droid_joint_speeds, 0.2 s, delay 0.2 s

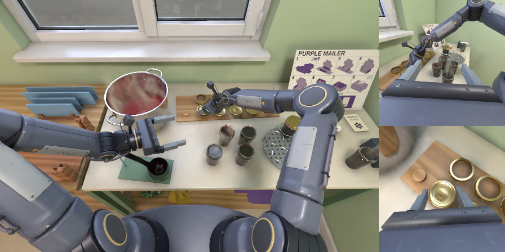R joints 16 66 28 78 136 -20 -22, 656 -73 51, 42 44 -80, 73 -68 1, 66. L joints 30 29 22 135 90 51 11, 387 42 253, 36 -92 -15, -93 -36 0, 96. Torso joints 571. Base. Head 0 54. Camera 46 1 755, 58 0 -82, 0 -100 0

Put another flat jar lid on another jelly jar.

[0.69, -0.18, 0.83, 0.31, 0.13, -0.82, -1.10, 0.43, 0.00, 0.00, 0.00, 0.00, 0.00, 0.00, 0.00, 0.13, 0.000, 0.000, 0.000, 0.00, 0.00, 0.00]
